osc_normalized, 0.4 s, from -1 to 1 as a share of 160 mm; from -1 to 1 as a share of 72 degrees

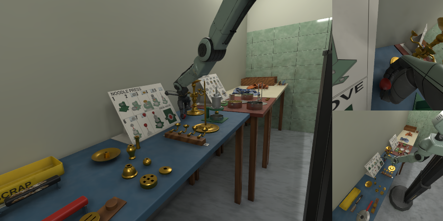R 598 -456 31, 0 0 -100, 23 -97 0, 37, tips 19 26 149, 31 82 151, 8 82 150, -13 48 80. Base. Camera 84 635 357, 50 -83 -23, -86 -50 -8

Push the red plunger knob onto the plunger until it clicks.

[0.000, 0.000, 0.000, 0.000, 0.000, 0.000, 0.65, 0.005, 0.042, -0.011, 0.001, -0.022, -0.009, 0.000, -0.014, -0.004, 0.000, 0.000, -0.010, 0.000, 0.000, 0.000]
